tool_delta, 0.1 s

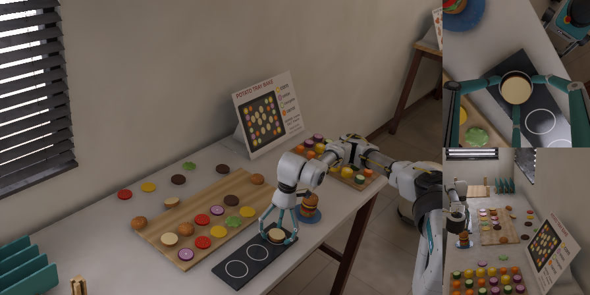R 291 1088 1158, 0 100 0, -27 0 -96, 67, tips 0 -40 199, 35 20 199, -35 20 199. Base. Camera 1113, 5 54 84, 100 -9 0

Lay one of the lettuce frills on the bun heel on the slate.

R499487463500500500501t500500500i500500500m500500500 B500500500
